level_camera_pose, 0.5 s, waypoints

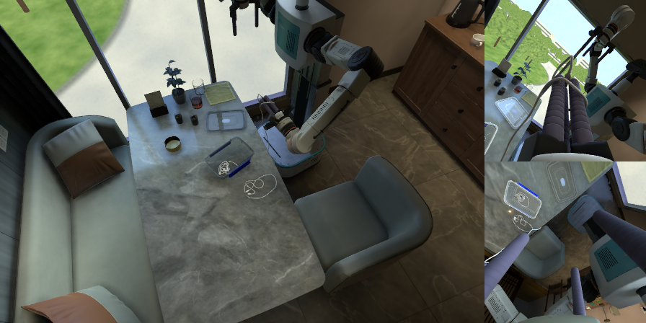R -36 780 1252, 0 100 0, -51 0 86, 116. L 53 903 897, -55 -20 81, 56 -81 18, 11. Camera 2218, -4 84 54, 100 5 0
R491695563500600500449500586116 L513726474445480581556419518011

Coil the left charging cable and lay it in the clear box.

L512726474446457572583460539007
